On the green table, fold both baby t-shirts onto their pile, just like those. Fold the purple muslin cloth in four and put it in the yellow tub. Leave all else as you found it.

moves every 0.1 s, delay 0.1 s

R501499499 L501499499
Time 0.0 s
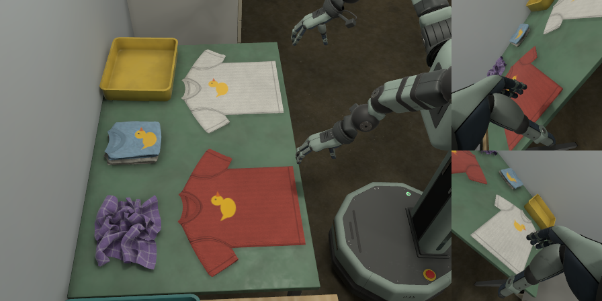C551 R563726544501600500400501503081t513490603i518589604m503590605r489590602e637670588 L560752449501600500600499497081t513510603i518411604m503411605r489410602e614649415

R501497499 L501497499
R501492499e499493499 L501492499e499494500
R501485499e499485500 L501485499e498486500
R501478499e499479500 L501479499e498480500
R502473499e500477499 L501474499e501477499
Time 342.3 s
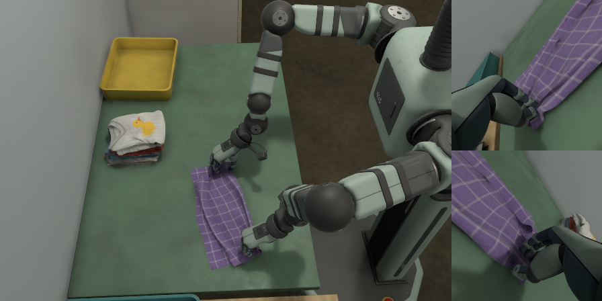C551 R495780458500600500403500476022t513520604i518555605m503555605r489552602e531674504 L512779392491600498597509521000t512469604i518460605m503462605r490462602e543674361

Rt500505500i500495500m500496500r500495500
Rt500505500i500494500m500495500r500495500
Rt500505500i500494500m500495500r500495500
Rt500505500i500494500m500495500r500495500
Rt500506500i500493499m500495500r500495500
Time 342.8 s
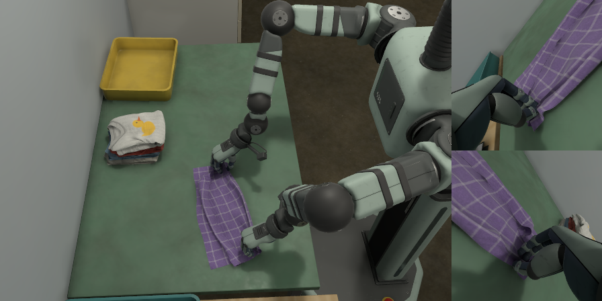C551 R495780458499600500403499476009t513526605i518548606m503548605r489545602e531674504 L512779392491600498597509521000t512469604i518460605m503462605r490462602e543674361

Rt500506500i500493499m500495500r500495500
Rt500507499i500493498m500495500
Rt500502499i500494498m500495500
Rt500504499i500498500m500498500
Rt502517495i499492497m500497498
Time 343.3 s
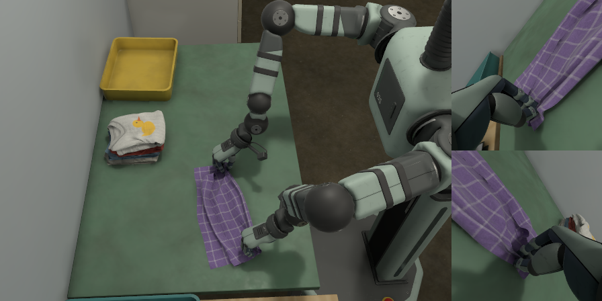C551 R495780458500600500403500476001t512529605i518543606m503542606r489539602e531673504 L512779392491600498597509521000t512469604i518460605m503462605r490462602e543674361

Rt503529488i498486494m501494496
Rt505536481i497481490m501491494
Rt505536481
Ri498480490
R501504502500500500500
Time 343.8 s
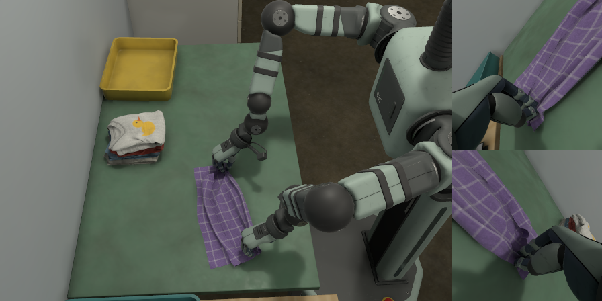C551 R495780458500600500403500476000t512531605i518543606m504542605r489539602e531673504 L512779392491600498597509521000t512469604i518460605m503462605r490462602e543674361

Rt505534482
R502504501500500501500
hold
hold
R501504502500500500500
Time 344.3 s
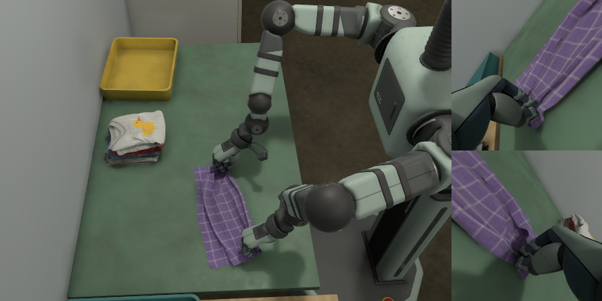C551 R495780458498600499403498476000t512531605i518542606m504542605r489539602e531674504 L512779392491600498597509521000t512469604i518460605m503462605r490462602e543674361

R502504502500500501500
hold
R501504501500500501500
hold
hold
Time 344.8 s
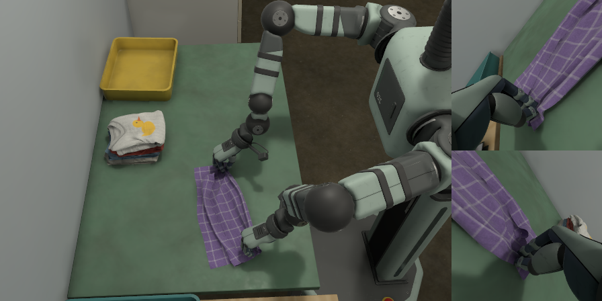C551 R495780458496600499403496476000t512531605i518542606m504542605r489539602e531674504 L512779392491600498597509521000t512469604i518460605m503462605r490462602e543674361

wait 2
R501499501 L502500501
R501494501500500500500 L501495501
R500486500500500501500e501493506 L500488500500501499500
R501478499499500502500e502487506 L499480500
R501473499e503482505 L498474500500502500500
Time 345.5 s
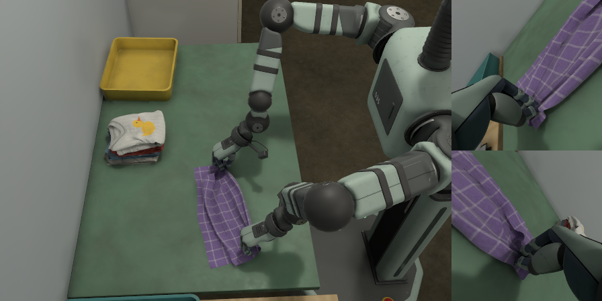C551 R494776458496600499403496476000t512531605i518543606m504542605r489539602e531672505 L512776392493600499598507520000t512468604i518460605m503462605r490462602e544672361

R499472499500501502500e504480504 L495472499500502500500
R497472500500502502500 L491472498499503500500
R497473499500502502500 L488473498499504501500
R497473499499503502500 L487473498500505502500
R498473499499503502500 L487473497500505502500
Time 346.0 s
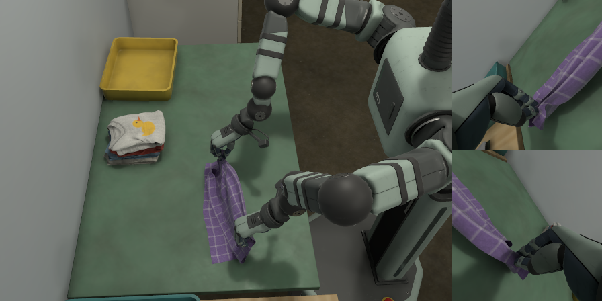C551 R493760458492600498403492479000t512531605i518543606m504542605r489539602e534660507 L506760391491600499599509514000t512468604i518460605m503462605r490462602e549658356

R498472499500503502500 L487472497500506502500
R498472499500503502500 L487472498500506502500e514487488
R499473499500503502500 L488472498500505502500e513488490
R499473500500503503500 L488472498500504502500e512488492
R499472500499502503500 L488472498499505503500
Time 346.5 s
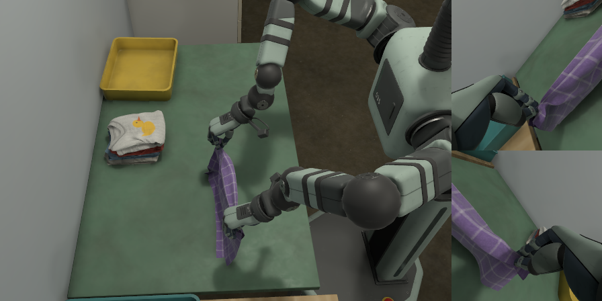C551 R491746457488599498402488484000t512531605i518542606m504542605r489539602e537650507 L499746390488599500599512504000t512468604i518460605m503461605r490462602e557650350

R500473500499502503500 L489473498499505503500
R500475500500502503500 L491475499500505503500
R501478500500502502500 L492478500500504503500
R501484500500501502500 L494484499500503502500
R501489501 L496488500500502502500
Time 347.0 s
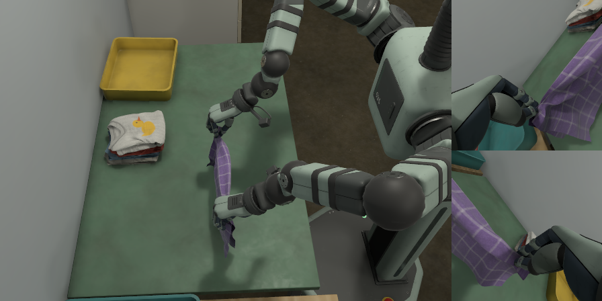C551 R491735457484599498402484487000t512531605i518543606m504543605r489539602e540644507 L494735389483599500599517496000t512468604i518460605m503461605r490462602e562646347

L499494501
R501498501 L500497501
L501499501
hold
hold
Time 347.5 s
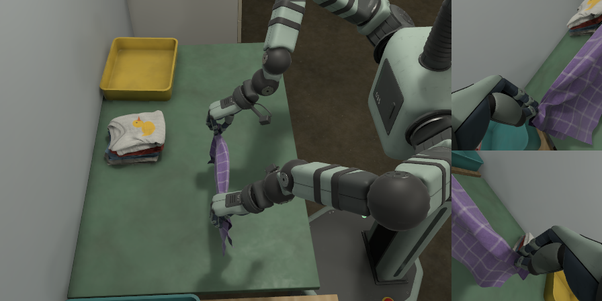C551 R490733457483599498402483487000t512531605i518543606m504543605r489539602e541642507 L493732389482598501598518495000t512468604i518460605m503461605r490462602e563645347

hold
hold
hold
hold
hold
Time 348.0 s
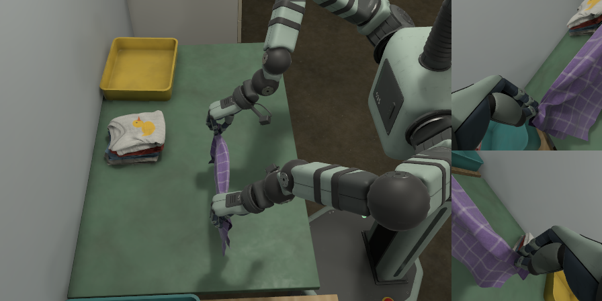C551 R490733457483599498402483487000t512531605i518543606m504543605r489539602e541642507 L493733389482598501598518495000t512468604i518460605m503461605r490462602e563645347

hold
hold
hold
hold
hold
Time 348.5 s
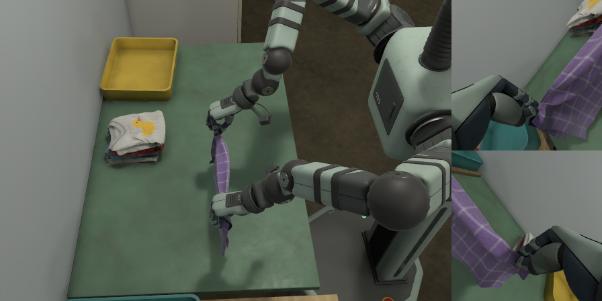C551 R490733457483599498402483487000t512531605i518543606m504543605r489539602e541642507 L493733389482598501598518495000t512468604i518460605m503461605r490462602e563645347

hold
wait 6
R497499500499501500500 L497499500
R492500500499502501500e496507500 L493500500500499500500
R486502501500503501500 L488501500500498501500
R482503501500503501500 L484502500500497501500
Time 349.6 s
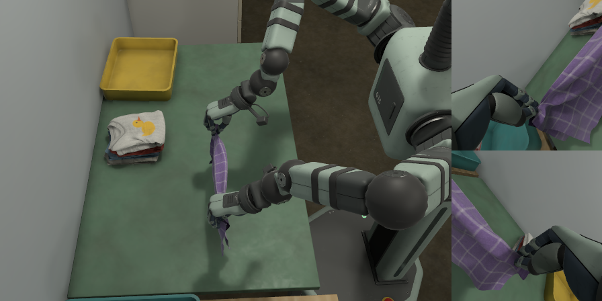C551 R487733456482598498402482490000t512531605i518542606m504543605r489539602e540644507 L490733389482598500598518497000t512468604i518460605m503461605r490462602e562645348

R480505501500503502500 L481504500500497502500
R479507500500502503500 L480506500500497503500
R477511500499501504500 L479510500500498503500
R478514500499500504500 L479513500500500504500
R487514501 L487514500
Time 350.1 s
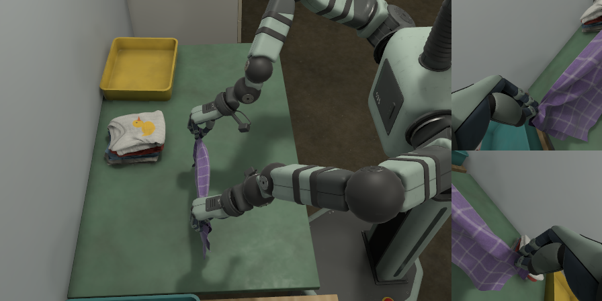C551 R476738456478597498403478493000t512531605i518542606m504543605r489539602e538648504 L479737388478598500598522500000t512468603i518460605m503461605r490462602e556648352

R499513501500500500500 L499513500500500501500
R515510501500500498500 L514510501500500498500e500507496
R526508501500500496500 L526508501500500496500
R529507502500500495500 L530506501500500495500
R528508502500500496500 L528507502500500495500
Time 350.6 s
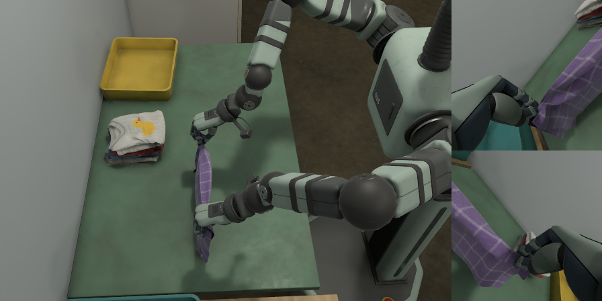C551 R480744456481598498402481493000t512531605i518542606m504543605r489539602e536652504 L484743388480598500598520500000t512468603i518460605m503461605r490462602e555653351

R526509502501501496500 L526510502500500496500
R525510501501500496500e498504499 L524511502500500497500
R524511501500500497500 L524511501500500497500
R524512501500500497500 L525511501500500496500
R524513501500500497500 L524512501500500496500
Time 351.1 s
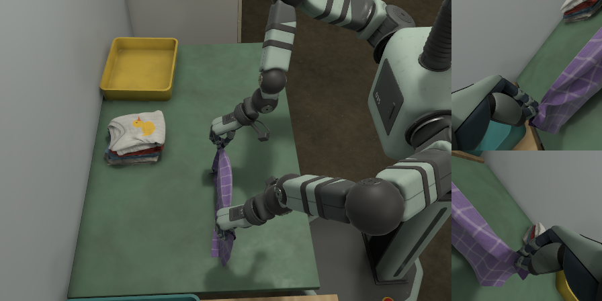C551 R494749457487599499401487493000t512531605i518542606m504543605r489539602e536653504 L497749389487599500599513500000t512467603i518460605m503461605r490462602e557652349

R523513501500500497500 L523513501500500497500
R523514502500500497500 L522515501500500497500
R522515501500500497500 L522516502500500497500
R521517501501500497500 L521516502500500498500e497511498
R520517501501500497500 L520516502500500498500e497513497
